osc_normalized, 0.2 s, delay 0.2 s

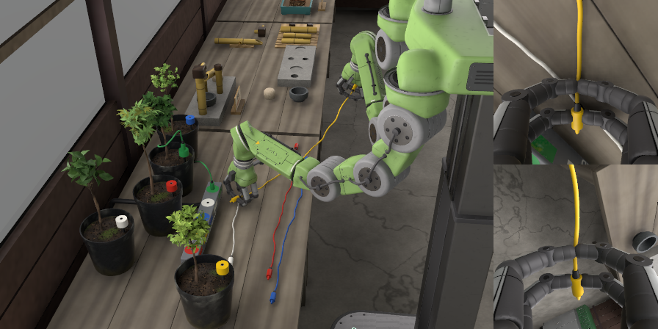R 199 -565 974, 12 -39 -91, 89 -36 27, 0, tips 18 -6 131, 18 6 132, -18 11 129, -18 -11 129. L 532 -125 821, 12 -12 -99, -73 66 -17, 0, tips 18 7 133, 18 -4 133, -18 -9 128, -18 13 128. Base. Camera 237 1350 1969, 15 -81 -56, -99 -15 -4

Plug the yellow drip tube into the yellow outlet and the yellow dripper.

[0.009, 0.008, 0.002, 0.000, 0.000, 0.000, 1.00, 0.000, 0.000, 0.000, 0.000, 0.000, 0.000, 0.000, 0.000, 0.000, 0.000, 0.000, 0.000, 0.002, 0.004, 0.005, 0.000, 0.000, 0.000, 1.00, 0.000, 0.000, 0.000, 0.000, 0.000, 0.000, 0.000, 0.000, 0.000, 0.000, 0.000, 0.000, 0.000, 0.000, 0.000]
